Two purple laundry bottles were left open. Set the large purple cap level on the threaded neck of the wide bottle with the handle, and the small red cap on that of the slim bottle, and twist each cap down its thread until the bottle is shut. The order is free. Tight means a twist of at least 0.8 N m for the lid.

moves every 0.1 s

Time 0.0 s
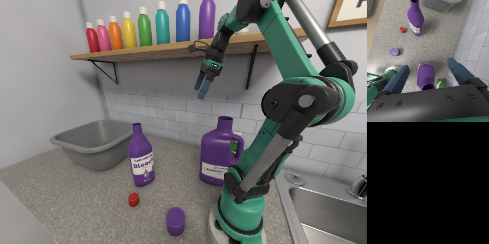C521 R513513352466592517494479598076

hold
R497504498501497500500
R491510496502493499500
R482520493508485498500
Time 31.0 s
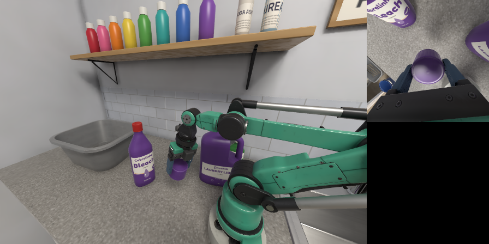C521 R497568329479597514587512547057

R518452537505531509500
R523453533502531505500
R529454529496531499500
R535455524486531493500
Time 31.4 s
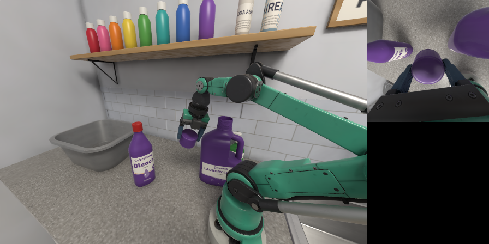C521 R507548343481595525598518504057

R537459518480530491500
R536463514479528491500
R531470512483523493500
R521479509490516496500
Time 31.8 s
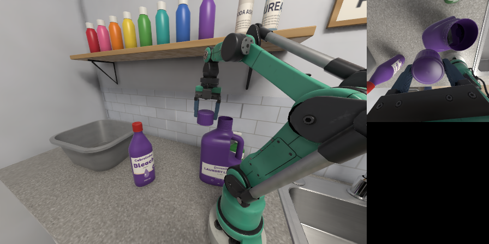C521 R521532349498600502593503463057

R512488506496509498500
hold
R501499501500501500500
hold
hold
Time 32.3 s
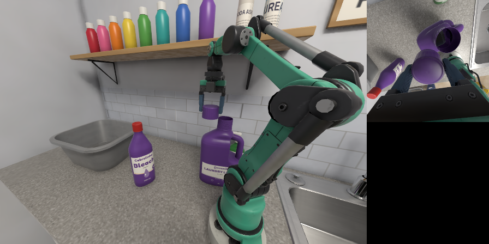C521 R524529350499600499590500456057

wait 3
R507500502
R515500503
R524500504500499500500
R529500504
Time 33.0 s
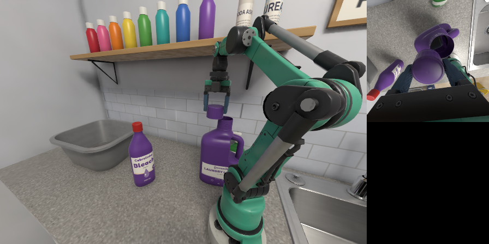C521 R530529352499600499590500456057

R527500504
R520501503
R511502502
R504504501
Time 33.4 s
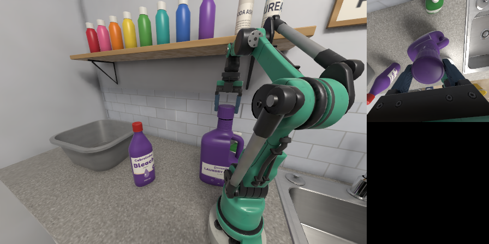C521 R539530353499600499590500456057

R500506500
R500508500
R500506500
hold
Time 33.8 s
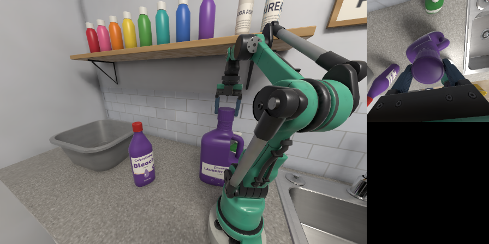C521 R539532353499600499590500456057

hold
hold
R500506500
R500512500
R500515500
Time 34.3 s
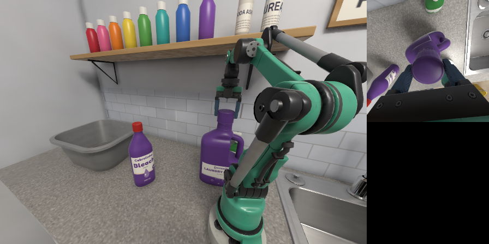C521 R539535353499600499590500456057

R500514500
R500512500
R500509500500501500500
R500505500500510500500
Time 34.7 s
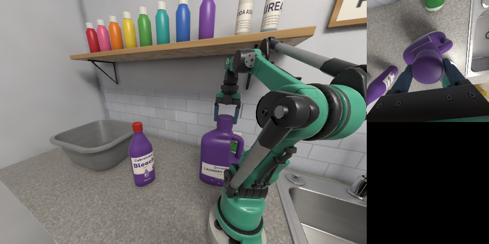C521 R539539353499600499590500456057

R499504501500523500500
R499505501500538500500
R498505500500551500500
R497505500500557500500
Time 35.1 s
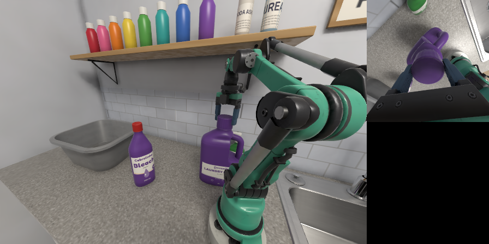C521 R539539353499600500558500419057

R497505501500558500500
R497505501500558501500
R497505501500558500500
R498505501500558500500
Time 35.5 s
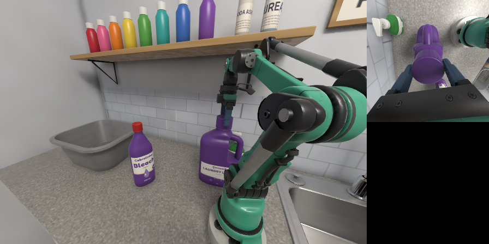C521 R538539353499600500480500402057

R499505500500559501500
R499505500500559501500
R498505501500559500500
R498505501500558501500
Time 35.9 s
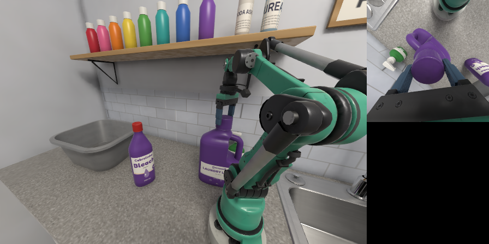C521 R538540353500600501414501449057

R499506501500558501500
R499506501500558501500
R499506501500558501500
R499506501501557501500
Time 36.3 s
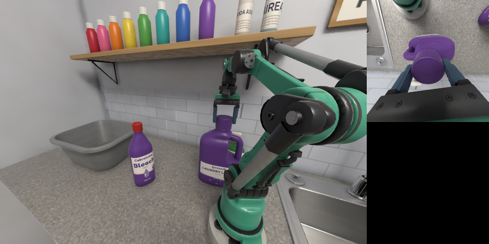C521 R538540353501600501405501531057

R499506501501557501500
R499506501501559501500
R499506501501558501500
R499506502501558500500
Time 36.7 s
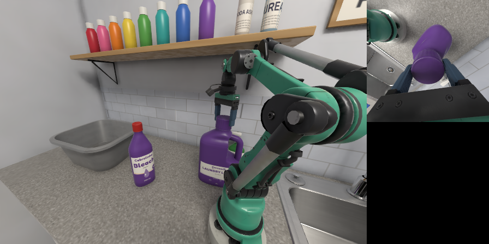C521 R538540352502600500448501586057

R499506502501556500500
R499506502501545501500
R499506501501532500500
R498504497501519500500
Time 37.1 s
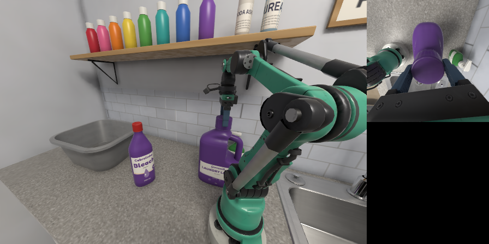C521 R537540353502600499521501598057

R498501490501509500500
R497501481500504500500
R496501473499503501500
R496502469498503501500
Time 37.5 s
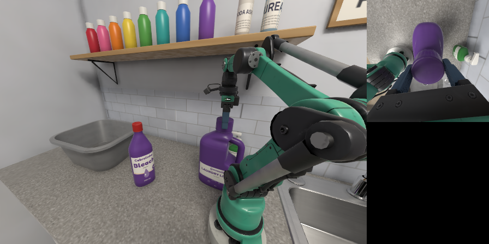C521 R536540346502600501530498595057

R497502469
R499503476498501502500
R500504484
R500505492
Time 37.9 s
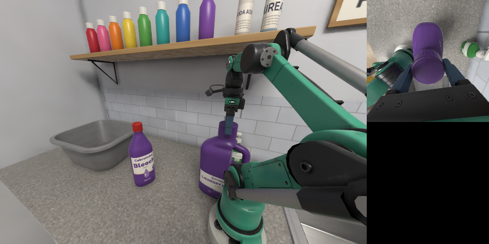C521 R536540336501600499532500595057

R499506496499501501500
R499507498499509501500
R499507498499518501500
R499507499499522501500
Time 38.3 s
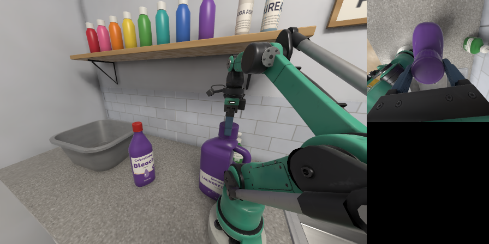C521 R536540335501600499543501590057

R500508500499522501500
R500508500499524501500
R499508500499525501500
R499508499499526501500
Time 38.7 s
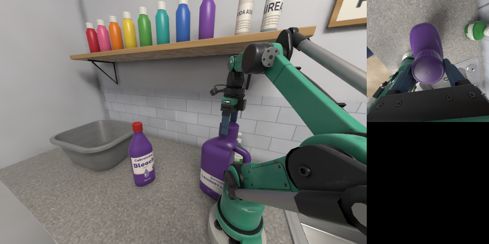C521 R536540336500600499564501577057

R499508499498526501500
R498508498497527501500
R497508498497526502500
R497508497497519503500
